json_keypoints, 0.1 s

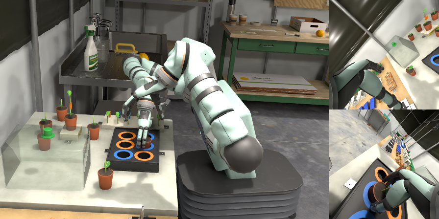R 379 38 55, 0 -1 -100, 29 96 -1, 56, tips 13 5 105, 18 73 106, 3 74 106. L 410 304 277, 0 0 -100, -100 0 0, 81, tips 13 10 103, 18 -89 104, 3 -90 105. Base. Camera 496 1231 704, -14 -91 -40, -99 12 7
{"right": {"points": [379.2, 38.2, 174.5, 368.1, 0.9, 54.7, 390.1, 74.2, 54.3], "thumb": [12.9, 4.5, 104.7], "index": [18.0, 73.5, 105.5], "middle": [3.2, 73.7, 105.8]}, "left": {"points": [409.8, 304.8, 397.3, 359.3, 304.4, 277.4, 459.9, 304.6, 277.3], "thumb": [12.7, 10.4, 103.3], "index": [17.8, -89.1, 104.2], "middle": [3.5, -89.6, 105.2]}, "base": [0.0, 0.0, 0.000]}

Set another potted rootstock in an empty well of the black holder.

{"right": {"points": [379.4, 38.1, 186.0, 367.5, -1.6, 66.3, 391.0, 76.4, 65.8], "thumb": [12.9, 0.5, 104.7], "index": [18.0, 77.5, 105.5], "middle": [3.2, 77.7, 105.8]}, "left": {"points": [409.6, 304.5, 397.4, 359.2, 304.4, 277.5, 459.8, 304.5, 277.3]}, "base": [0.1, 0.1, 0.000]}
